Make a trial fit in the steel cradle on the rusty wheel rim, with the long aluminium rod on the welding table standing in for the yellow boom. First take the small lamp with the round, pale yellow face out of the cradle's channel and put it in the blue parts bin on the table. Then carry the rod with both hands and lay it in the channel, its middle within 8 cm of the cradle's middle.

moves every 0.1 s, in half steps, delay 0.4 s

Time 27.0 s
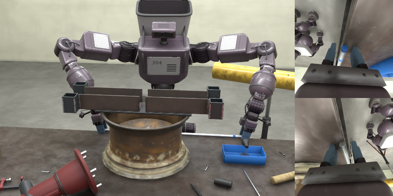C521 R436711670523597496511501599042e382606717 L624710650476597501489499401042e661610710

R500504500502500500460 L500504500502500500460
R500504500
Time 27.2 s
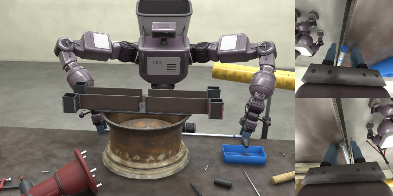C521 R436710670523597497511501599041e382606717 L624710650476597502489499401042e661610710

L500504504502500500469
hold
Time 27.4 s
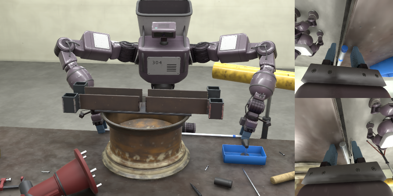C521 R436710670524597497511501599042e382606717 L624710650475597502489499401042e661610710

hold
hold
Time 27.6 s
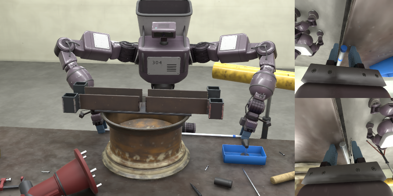C521 R436710670523597496511501599030e382606717 L623710650476597502489499401017e661610710

hold
hold
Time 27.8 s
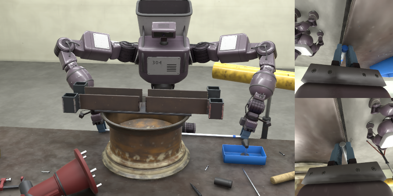C521 R436710670523597497511501599015e382606717 L623710650476597502489499401015e661610710

R500486504 L500486504
R500464504 L500464504
R500434498 L500434498
R496420502e489464541 L496418500
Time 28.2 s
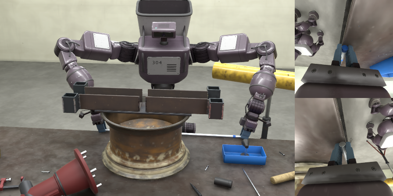C521 R436710670523597497511501599015e382606717 L623710650476597502489499401015e661610710

R487410507 L486410503
R479406512 L477406508
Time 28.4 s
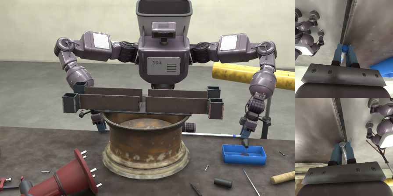C521 R436707670523597497511500599015e381605719 L623707650476597503489500401015e662609712

R471404516 L469402513
R469400519 L467400513e507468530
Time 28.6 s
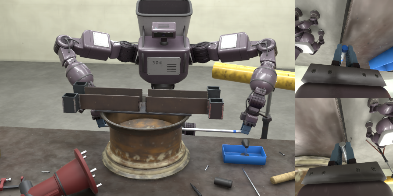C521 R436698670523597497511500599015e380601724 L623698650476597502489500401015e663605715

R467400519 L465398513500500502500
R468398521500500498500 L465396515
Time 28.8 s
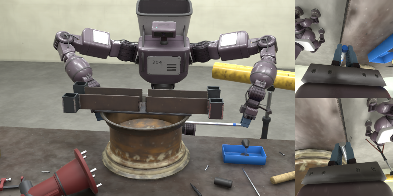C521 R433688672523597497511500599015e377598732 L621688651476597503489500401015e664601719

R468400521 L465398515
R469400517e491512559 L465398511
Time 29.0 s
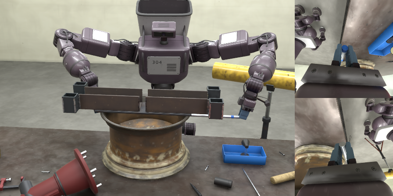C521 R430677673523597497511500599015e375596741 L617677653476597503489500401015e665598722

R467400515 L465398509e495482506
R467400509500500498500 L462398505500500502500e492476501
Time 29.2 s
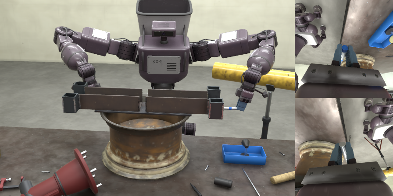C521 R426666676523597497512501599015e374595749 L614666655476597502488499401015e665595725

R465400495498500498500 L461396491498500502500e487476487
R464404479496500498500 L460404475496500502500e480476472
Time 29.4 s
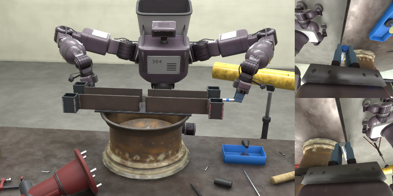C521 R423655678523597497512501599015e373596756 L610655656476597502488499401015e666594727

R464418453492500501500 L460418449494500502500e470472454
R464434429490500501500 L462432427492500503500
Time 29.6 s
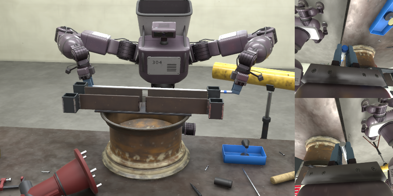C521 R419644679523597497512501599015e372597760 L606644657477597502488499401015e665591728

R469452412488500501500 L467450412490500503500
R474468402486500501500 L472470402488498503500
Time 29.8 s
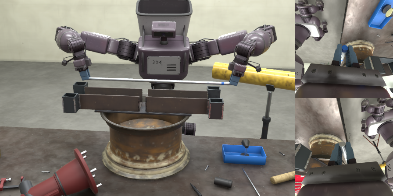C521 R415633678523597495512502599015e372596760 L602633655476597501487498401015e663589725

R479486391486500501500 L475486394486498503500
R481496389486498501500 L479496393486498503500e450494436
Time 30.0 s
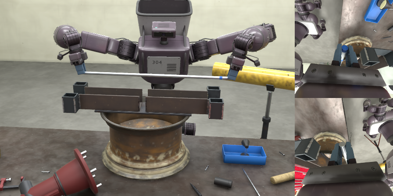C521 R411626670523597492513505599015e373594756 L598625647476597498487495401015e659586719

R483498389486498501500e528480423 L481498393486498503500
R483500391484500501500e530482423 L481498395486498503500
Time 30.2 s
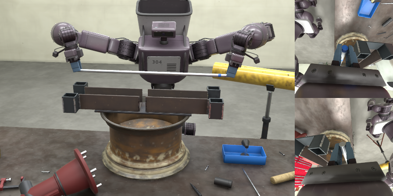C521 R408622661522597488513510599015e375592749 L595621637475597494487490401015e654585711

R483506393486500503500e531490421 L481508395486498503500
R485520399486500503500e530498429 L484518403488498503500
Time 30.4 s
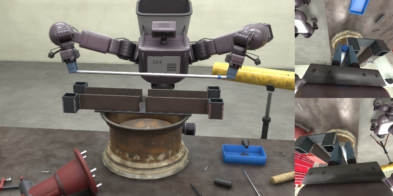C521 R405621649522596483513514598015e377590741 L593621625474596490487486402015e649584704

R490546429e522504448 L488544431490498501500
R495568460494500502500 L493568464
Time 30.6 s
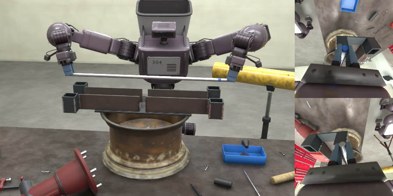C521 R403621637522595479513519597015e380588733 L590621614473595485487481403015e643584697

R499574486 L499574488
R502570496 L502568498
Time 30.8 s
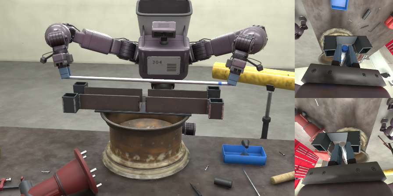C521 R402623627521594474512523596015e384587725 L589622603473594481487477404015e636586691

R502556498 L500554502
R502538498 L500536502
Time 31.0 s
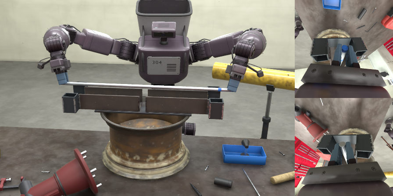C521 R401630622521594473512525596015e384589722 L588630598472594479487475404015e635590688

R502518500 L500516502
L500504502
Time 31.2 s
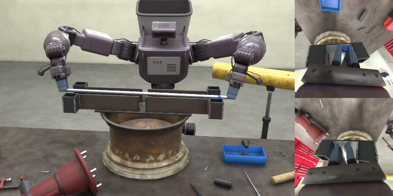C521 R401637622521594472512526596015e384591721 L588637598472594479487474404015e635593687

hold
hold
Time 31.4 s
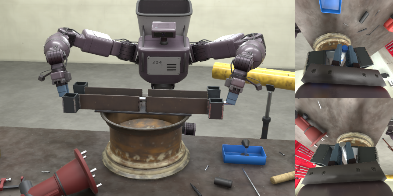C521 R401642621521594472512526596015e384592721 L588642598472594479487474404015e636594687

hold
R500504500 L500502500
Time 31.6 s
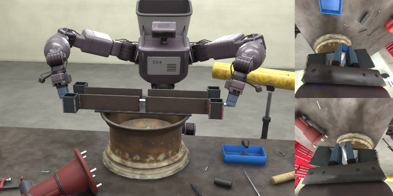C521 R401642622521594472512526596015e384592721 L588642598472594479487474404015e636595687

R500508500 L500506502
R500510500 L500510502
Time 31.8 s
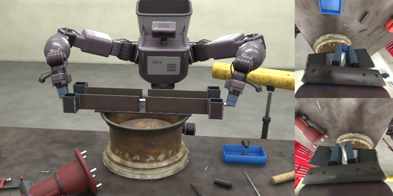C521 R401642621521594472512526596015e384592721 L588642598472594479487474404015e636595687

R502510500 L500510500
R502510500 L500510500
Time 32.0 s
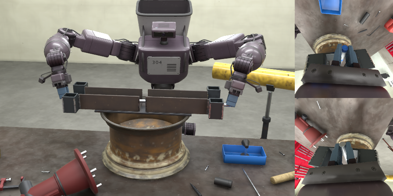C521 R401643621521594472512526596015e384593721 L588643598472594479487474404015e636595687

R500510500 L498508500
R500514500 L498514500500498500500
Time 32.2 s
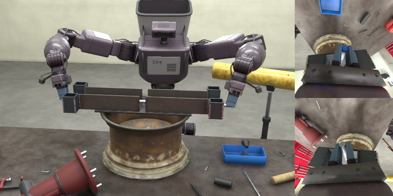C521 R401644621521594472512526596015e384593721 L588644598472594479487474404015e636595687

R500500500500500500500 L500500500500500500500
hold
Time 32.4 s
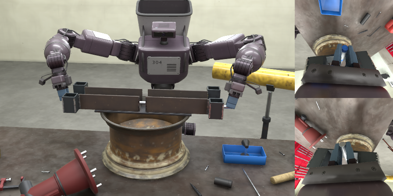C521 R401645621521594472512526596015e383593721 L588645598472594478487474404015e636596687

hold
hold
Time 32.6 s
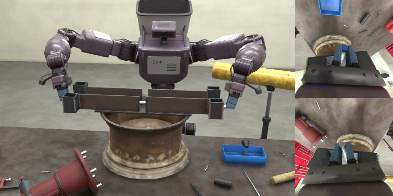C521 R401645621521593471512527595015e384593720 L588645598472593478487473405015e636596687

hold
hold
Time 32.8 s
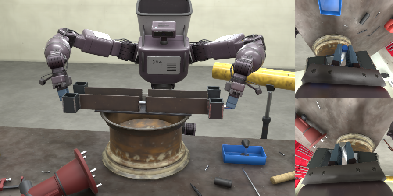C521 R401645621521593471512527596015e383593721 L588645598472594478487474404015e637596687

R500498500 L500498500
hold
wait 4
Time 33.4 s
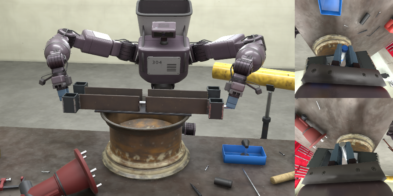C521 R401645621521594471512526596015e383593721 L588645598472594478487474404015e637596687

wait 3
R500500500500500500517 L500500500500500500517
hold
hold
R500500502 L500500502
hold
hold
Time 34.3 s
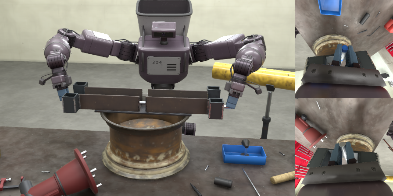C521 R401645621521593471512527596015e383593721 L588645598472594478487474404015e636596687

R498496500500500500527 L502496500500500500527
R496480504 L504480504502498500500
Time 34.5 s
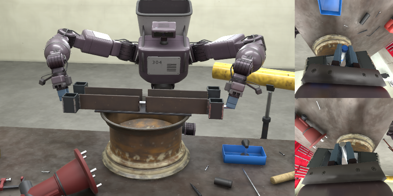C521 R401645621521593471512527596030e383593721 L588644598472593478487474404026e637596687

R495460510500500502522 L507460509500498500521
R492442519 L511440515
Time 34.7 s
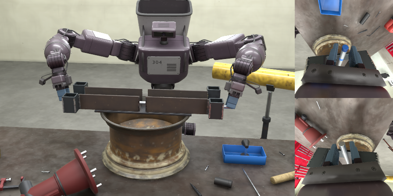C521 R401645621521593471512527596032e383593721 L588644598472593478487474404032e637596687

R490432529 L516432525500500500503
R490430545 L519428541
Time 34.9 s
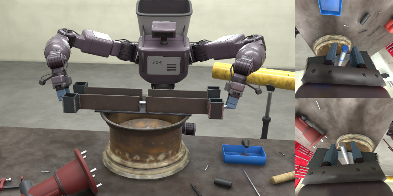C521 R401644621521594471512526596053e383593721 L588644598472594478487474404053e637595687

R493436559 L521434554
R495444563 L521444558
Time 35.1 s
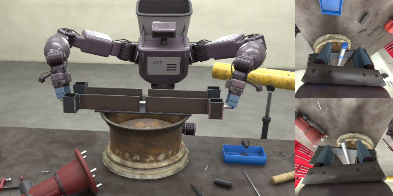C521 R400639623520594472512526596068e383592723 L589639599472594478488474404067e638593689

R498458552502500498503 L516458551
R499472536 L511474535
